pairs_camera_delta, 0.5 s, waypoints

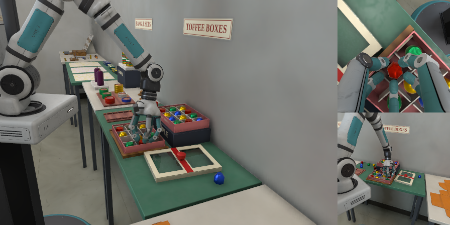R -98 99 958, -14 99 6, -28 -10 96, 38, tips 0 -27 147, 26 -8 146, 16 22 147, -16 22 146, -26 -9 147. Base. Camera 473, 3 -94 -34

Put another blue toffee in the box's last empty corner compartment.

position x=+51 y=-12 z=-47 rotation rx=+1.0 ry=+2.3 rz=-3.8 grip=+3 thumb thumb_x=+0 thumb_y=-2 thumb_z=+0 index index_x=+2 index_y=-1 index_z=+0 middle middle_x=+1 middle_y=+1 middle_z=+0 ring ring_x=-1 ring_y=+1 ring_z=+0 little little_x=-1 little_y=+0 little_z=+0 | base forward=+0 left=+0 turn_left=+0.0
